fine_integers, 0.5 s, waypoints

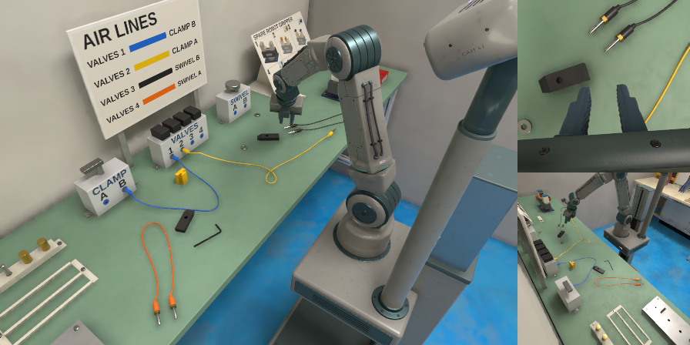R 481 -256 111, 16 -34 -93, -92 -39 -1, 27. Base. Camera -53 691 810, 43 -61 -66, -82 -57 0
48082,-25595,11058,24146,-16021,4862,2730,0,0,0

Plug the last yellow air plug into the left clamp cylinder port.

36322,-40048,8617,17925,-21876,3635,2730,-9,0,0
